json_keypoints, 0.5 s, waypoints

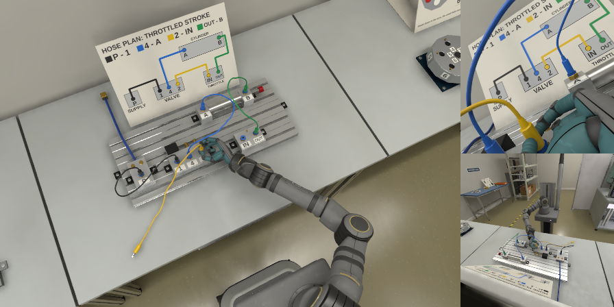R 636 82 915, 36 91 -21, 93 -36 1, 1, tips 19 31 89, 16 50 93, 5 38 53. Camera 191 247 2048, 32 -21 -92, -44 -89 4
{"arm": {"points": [592.8, -27.5, 939.5, 626.2, 85.6, 914.8, 645.6, 78.0, 915.0], "thumb": [18.7, 30.5, 89.2], "index": [16.0, 49.9, 93.2], "middle": [5.4, 38.0, 53.0]}}

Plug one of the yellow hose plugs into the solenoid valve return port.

{"arm": {"points": [592.4, -27.2, 938.1, 620.7, 87.9, 913.5, 650.5, 76.2, 913.9], "thumb": [16.8, 21.2, 90.4], "index": [14.7, 58.4, 91.7], "middle": [5.4, 37.5, 55.5]}}
